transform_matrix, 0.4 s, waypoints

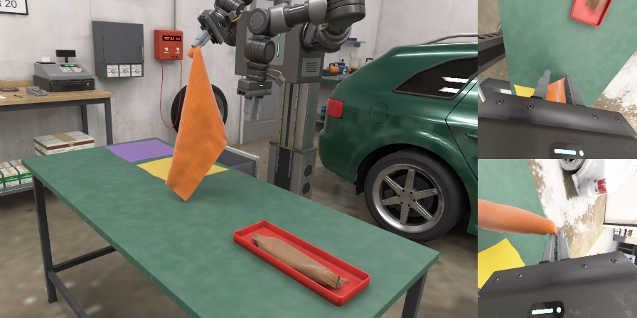R 489 19 1353, 74 1 -67, 67 1 75, 3. L 445 259 1147, 0 -9 -100, 100 2 0, 29. Base. Camera 1283 1091 1389, -66 -69 -31, -73 68 5
right matrix: -0.014 0.667 0.745 0.489 1.000 0.007 0.012 0.019 0.003 0.745 -0.667 1.353; gripper: 0.003
left matrix: -0.020 1.000 -0.001 0.445 0.996 0.019 -0.085 0.259 -0.085 -0.003 -0.996 1.147; gripper: 0.029
base: 0.000 0.000 0.000

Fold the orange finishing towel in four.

right matrix: -0.014 0.667 0.745 0.489 1.000 0.007 0.013 0.019 0.003 0.745 -0.667 1.353; gripper: 0.006
